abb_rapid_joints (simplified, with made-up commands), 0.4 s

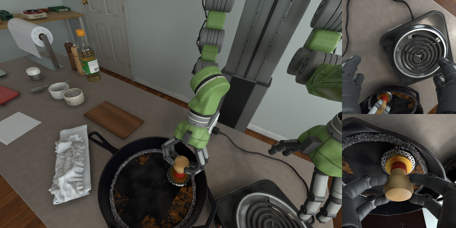R joints -20 14 32 71 133 118 67, 624 -36 88, 39 0 -92, -1 100 0, 33, tips 18 -25 130, 18 23 131, -18 23 130, -18 -24 131. L joints 2 11 81 25 110 159 -44, 568 215 191, 0 0 -100, 89 46 0, 126, tips 18 74 147, 18 -74 147, -18 -74 147, -18 74 147. Torso joints 787. Base. Camera 871 50 523, -66 -36 -67, -52 85 6
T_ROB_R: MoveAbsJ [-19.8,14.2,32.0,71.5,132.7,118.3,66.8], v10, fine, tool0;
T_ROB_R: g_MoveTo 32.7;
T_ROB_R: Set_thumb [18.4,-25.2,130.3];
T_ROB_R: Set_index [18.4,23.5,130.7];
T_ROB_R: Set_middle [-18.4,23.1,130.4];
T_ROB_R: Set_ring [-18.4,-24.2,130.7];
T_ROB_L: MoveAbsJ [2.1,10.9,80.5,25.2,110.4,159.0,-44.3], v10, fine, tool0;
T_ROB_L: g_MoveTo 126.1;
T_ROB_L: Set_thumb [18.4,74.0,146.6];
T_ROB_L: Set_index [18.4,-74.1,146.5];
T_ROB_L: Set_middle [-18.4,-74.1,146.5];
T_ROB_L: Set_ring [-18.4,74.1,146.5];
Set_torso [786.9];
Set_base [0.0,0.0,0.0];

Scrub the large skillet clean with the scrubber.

T_ROB_R: MoveAbsJ [-20.9,19.9,27.9,66.2,134.9,114.2,70.4], v60, fine, tool0;
T_ROB_R: g_MoveTo 17.7;
T_ROB_R: Set_thumb [18.2,-5.8,120.7];
T_ROB_R: Set_index [18.4,-6.2,112.3];
T_ROB_R: Set_middle [-18.4,-5.9,113.0];
T_ROB_R: Set_ring [-18.4,5.8,112.3];
T_ROB_L: MoveAbsJ [2.2,11.7,79.6,25.1,110.6,158.7,-44.1], v10, fine, tool0;
